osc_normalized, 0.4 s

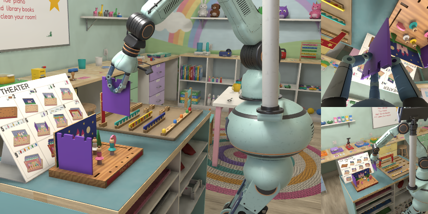R 465 305 232, 43 -4 -90, 11 99 0, 1, tips 0 -14 146, 6 2 145, -5 3 146. Base. Camera -120 1361 476, 35 -90 -25, -93 -36 2

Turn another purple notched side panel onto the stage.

[-0.085, 0.195, -0.390, -0.010, 0.006, 0.157, 0.69, 0.000, 0.000, 0.000, 0.000, 0.000, 0.000, 0.000, 0.000, 0.000, 0.000, 0.000, 0.000]
